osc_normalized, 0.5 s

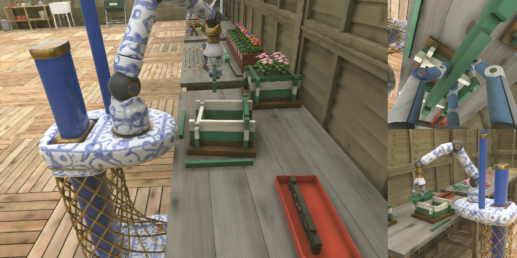R 399 329 245, 1 1 -100, 100 -7 1, 28, tips 0 -12 148, 23 15 147, -22 15 147. Base. Camera 321 -915 661, -2 87 -49, 100 0 -5

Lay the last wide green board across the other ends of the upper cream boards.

[-0.314, -0.648, -0.134, -0.001, 0.004, -0.086, 0.81, 0.000, 0.000, 0.000, 0.000, 0.000, 0.000, 0.000, 0.000, 0.000, 0.000, 0.000, 0.000]
